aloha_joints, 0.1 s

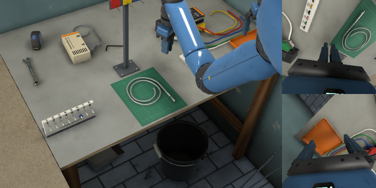R joints -21 45 59 0 -104 21, 638 4 136, 0 0 -100, 0 100 0, 94. L joints 18 27 87 0 -114 31, 561 377 120, 2 1 -100, -76 65 -1, 12. Torso joints 725. Base. Camera -493 563 1013, 68 -6 -73, -6 -100 2
[0.321, 0.477, 1.525, -0.005, -1.984, 0.539, 0.13, -0.374, 0.784, 1.030, 0.001, -1.814, 0.374, 1.00, 0.725, 0.000, 0.000, 0.000]

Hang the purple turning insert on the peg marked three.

[0.232, 0.541, 1.401, 0.000, -1.940, 0.482, 0.13, -0.373, 0.783, 1.031, 0.002, -1.814, 0.374, 1.00, 0.725, 0.000, 0.000, 0.000]
